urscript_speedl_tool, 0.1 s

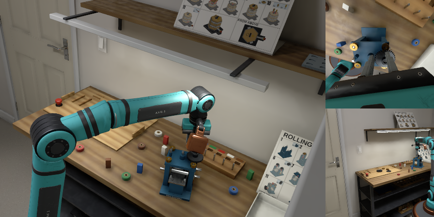R 200 806 1016, 0 100 0, 100 0 2, 32. Base. Camera 1014, 5 53 85, 100 -9 0

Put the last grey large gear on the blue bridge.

speedl(in_tool([0.196, -0.203, 0.067, -0.01, -0.02, -0.10]), a=5)
rq_move(158)
set_base([0.000, 0.000, 0.00])
